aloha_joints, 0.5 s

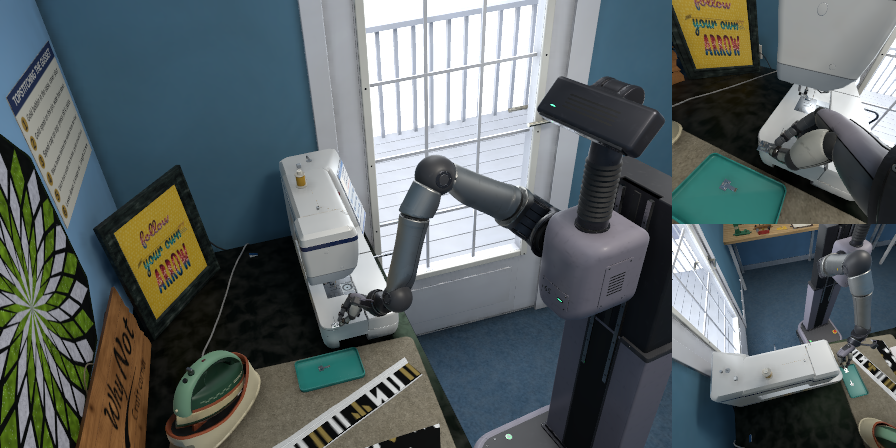R joints 131 13 8 111 70 55 25, 536 -277 124, 65 -10 -75, -18 -98 -2, 0, tips 13 34 103, 13 48 104, 6 38 54, -8 36 47. Torso joints 726. Base. Camera 837 703 1127, -26 -78 -57, -92 37 -10
[2.285, 0.222, 0.141, 1.932, 1.227, 0.966, 0.444, 0.00, 0.013, 0.034, 0.103, 0.013, 0.048, 0.104, 0.006, 0.038, 0.054, -0.008, 0.036, 0.047, 0.726, 0.000, 0.000, 0.000]

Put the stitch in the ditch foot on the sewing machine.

[2.421, 0.410, -0.148, 2.176, 0.879, 0.928, 0.654, 0.00, 0.013, 0.037, 0.103, 0.013, 0.046, 0.103, 0.006, 0.038, 0.053, -0.008, 0.036, 0.048, 0.726, 0.000, 0.000, 0.000]
